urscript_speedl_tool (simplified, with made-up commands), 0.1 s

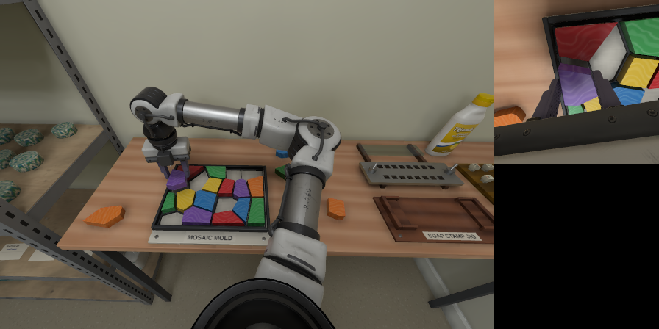R -212 436 395, 0 100 0, 99 0 11, 47. Base. Camera 503, 0 71 71, 100 0 0

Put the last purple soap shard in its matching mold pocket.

speedl(in_tool([0.002, -0.007, 0.043, 0.00, 0.00, 0.00]), a=5)
rq_move(152)
set_base([0.000, 0.000, 0.00])
